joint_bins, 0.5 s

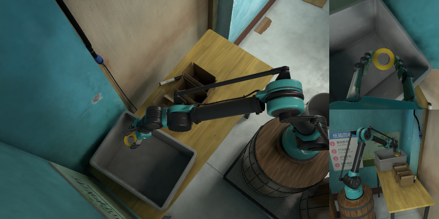R joints -37 27 120 9 57 163, 811 463 177, 35 44 -83, 79 -62 0, 60. Camera 345 534 1537, 30 -19 -93, -76 -64 -11

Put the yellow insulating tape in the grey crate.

123 166 167 127 127 129 110
